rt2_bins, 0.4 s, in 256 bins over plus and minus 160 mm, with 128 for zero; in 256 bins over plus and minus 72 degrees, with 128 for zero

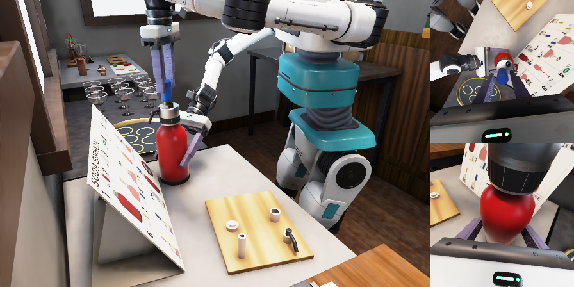R 526 106 815, 51 63 -59, 78 -63 0, 93. L 520 82 1044, 0 0 -100, 48 88 0, 45. Base. Camera 487 972 1295, -11 -89 -45, -99 13 -2

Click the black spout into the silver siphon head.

0 128 128 128 128 128 128 90 126 131 155 128 128 134 165 128 128 128
